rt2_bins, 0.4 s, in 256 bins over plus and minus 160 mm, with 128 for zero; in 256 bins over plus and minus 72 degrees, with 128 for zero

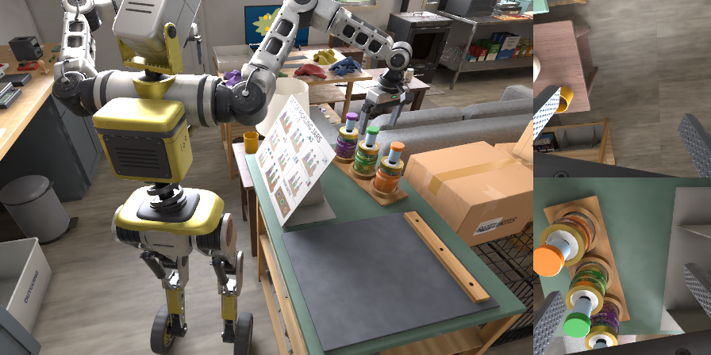R 210 -589 1071, 4 3 -100, -53 84 0, 110. L 477 86 1156, 0 0 -100, 0 100 0, 110. Base. Camera -659 -343 1530, 78 8 -62, 11 -99 1

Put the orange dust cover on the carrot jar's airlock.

1 128 128 128 128 128 128 0 128 128 128 128 128 128 0 128 128 128
